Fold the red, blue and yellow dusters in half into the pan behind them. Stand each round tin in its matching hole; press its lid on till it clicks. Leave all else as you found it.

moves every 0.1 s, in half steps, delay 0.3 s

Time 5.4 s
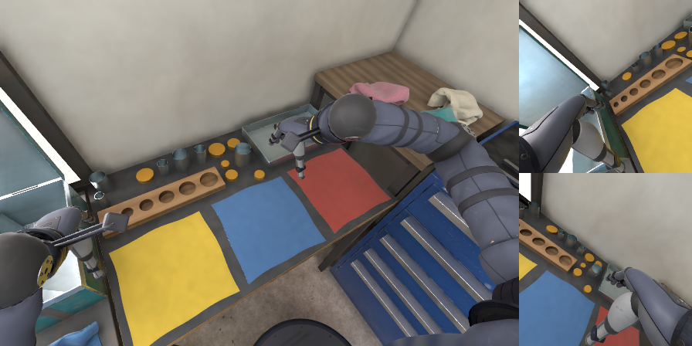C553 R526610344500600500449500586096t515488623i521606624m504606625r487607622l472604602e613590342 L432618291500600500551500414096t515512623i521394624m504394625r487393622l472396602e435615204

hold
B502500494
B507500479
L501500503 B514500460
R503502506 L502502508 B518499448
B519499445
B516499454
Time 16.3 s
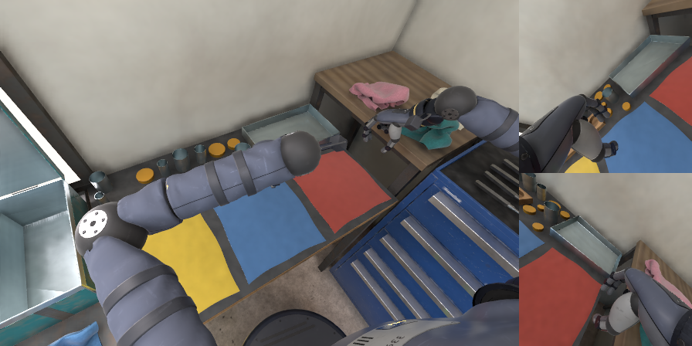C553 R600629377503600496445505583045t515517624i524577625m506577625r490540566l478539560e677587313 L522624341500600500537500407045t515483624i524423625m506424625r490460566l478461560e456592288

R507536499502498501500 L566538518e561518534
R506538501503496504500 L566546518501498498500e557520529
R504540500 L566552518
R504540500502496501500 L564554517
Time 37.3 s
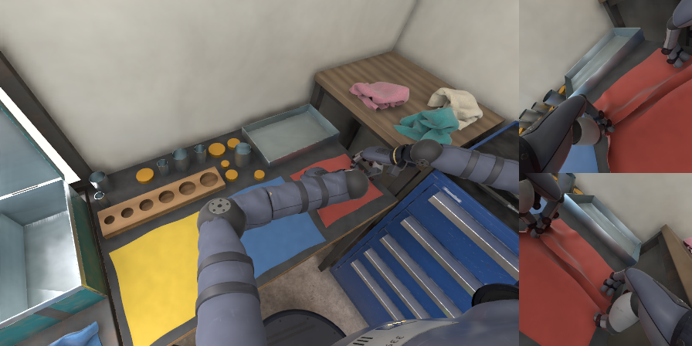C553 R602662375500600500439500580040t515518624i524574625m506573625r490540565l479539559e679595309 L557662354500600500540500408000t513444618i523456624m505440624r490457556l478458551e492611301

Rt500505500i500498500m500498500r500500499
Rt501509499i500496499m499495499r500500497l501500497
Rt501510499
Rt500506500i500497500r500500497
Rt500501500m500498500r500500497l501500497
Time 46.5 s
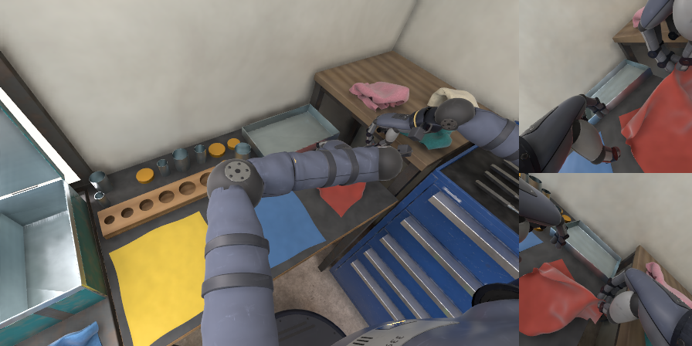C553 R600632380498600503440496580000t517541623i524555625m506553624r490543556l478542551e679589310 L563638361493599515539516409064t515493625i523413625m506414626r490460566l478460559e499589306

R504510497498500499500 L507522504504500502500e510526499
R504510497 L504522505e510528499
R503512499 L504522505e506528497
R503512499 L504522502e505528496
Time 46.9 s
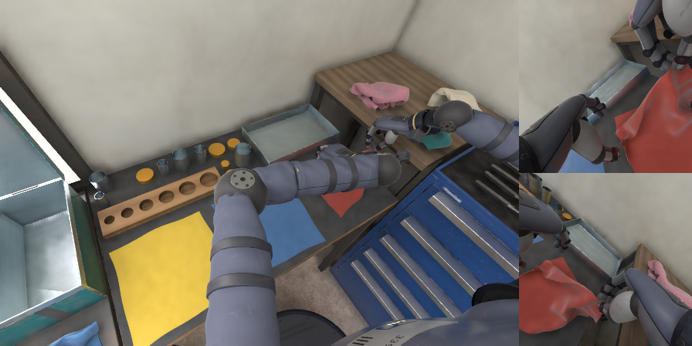C553 R601634380498600502440497580000t517541623i524555625m506553624r490543556l478542551e680589309 L565643362492598517539519410064t515493625i523413625m506414626r490460566l478460559e501595305

R504510500498500499500 L504522502502500501500e505528496
R504512500t500510497i499494498m499495498 L504522502e505526496
R506514501t500508497i499495498m499496498 L501522503e505524496
R508516502498500499500t500510497i499494498m500495498 L501524503e500516496
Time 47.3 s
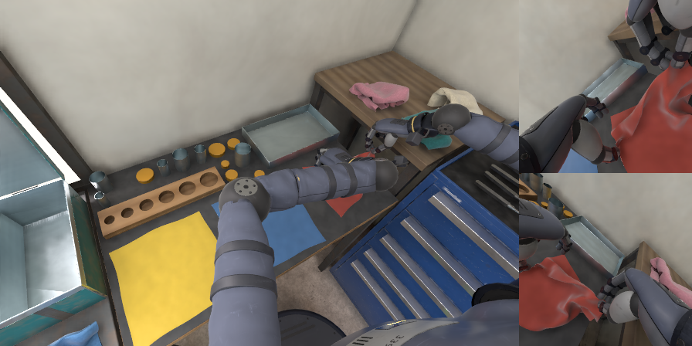C553 R602636379499600501439498580000t517541623i524555625m506553624r490543556l478542551e680589309 L566648363492598518539520410064t515493625i523413625m506414626r490460566l478460559e503601305

R509518500t500512495i498493497m500494497 L501526503e502516496
R509520500t500513495i498492497 L503524504e503522495
R511518501m499493497 L504524502e499524493
R511516501 L502526501e502528492
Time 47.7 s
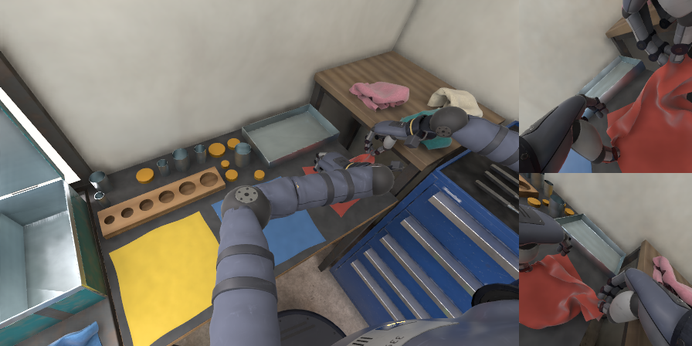C553 R602639379500600501439499579000t517542623i524555625m506553624r490543556l478542551e680590309 L566653363492598519539520410064t515493625i523413625m506414626r490460566l478460559e504605304

R511514501 L502524501e499522493
R510512503496502503500 L501520503e500516496
R511510504 L504516502e502510496
R510508503 L502512501
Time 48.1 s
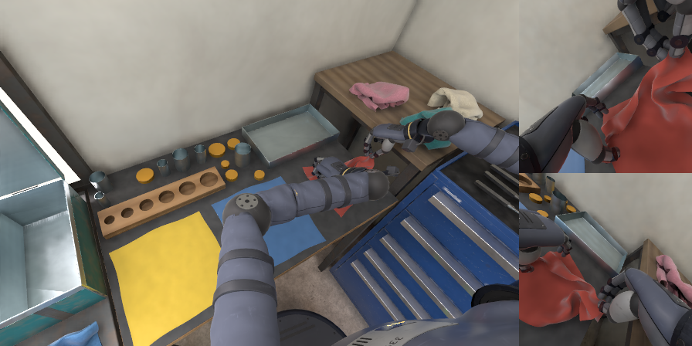C553 R602641379501600502438499579000t517542623i523555625m506552624r490543556l478542551e680590309 L566658363492598518539520410064t515493625i523413625m506414626r490460566l478460559e504611302

L502506501t501501500
hold
hold
hold
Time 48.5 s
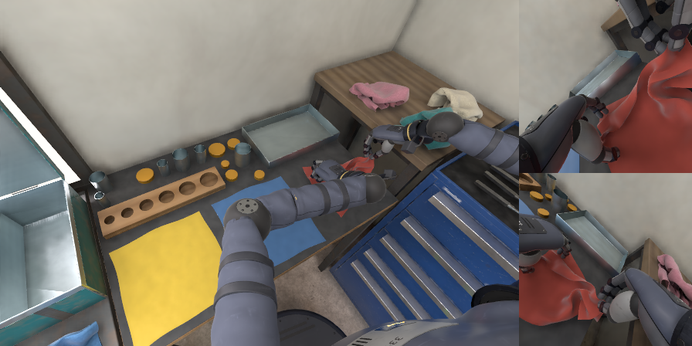C553 R602642378502600501438500579000t517542623i523555625m506552624r490543556l478542551e680590309 L566660363492598518539520410064t514492624i523413625m506414626r490460566l478460559e504612302

L502506501
L503506499t502502500
L502506496
L503506495t502503500
L505506491t502504500
L506506489
L504506489t501507500
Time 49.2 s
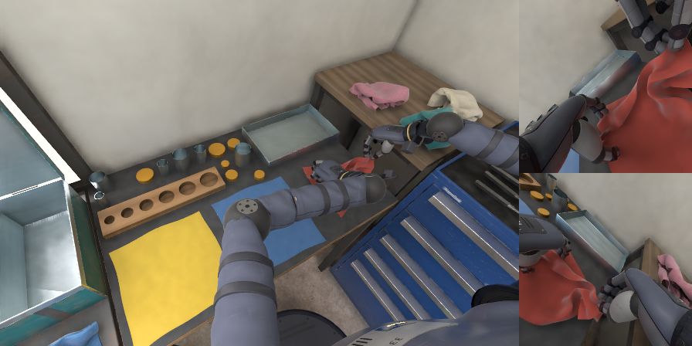C553 R602642378502600501438500579000t517542623i523555625m506552624r490543556l478542551e680590309 L566660363492598519539520410062t515490624i523413625m506414626r490460566l478460559e504612302

L504506489t501508500
L505506487t500509499
L505506487t499510499
L507506488t499511499
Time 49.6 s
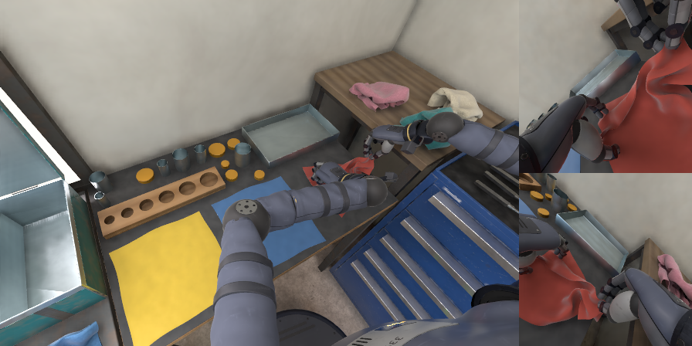C553 R602642378502600502438500579000t517542623i523555625m506552624r490543556l478542551e680590309 L566660361492598519539521410060t517489624i523413625m506414626r490460566l478460559e504613302

L507506488t498510500e500514496
L507506488t498510500e499520493
L504506489t498510500e498520492
L504506489
